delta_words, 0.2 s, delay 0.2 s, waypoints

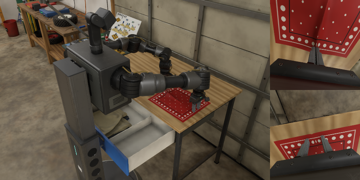R 386 1045 1288, 0 100 0, -75 0 -66, 40. L 191 1028 1513, 0 100 0, -75 0 -66, 1. Base. Camera 1226, -1 56 83, 100 3 0

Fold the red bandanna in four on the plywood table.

R down 4 tipaway 0 L down 1 tipright 1 close 1 B500500500
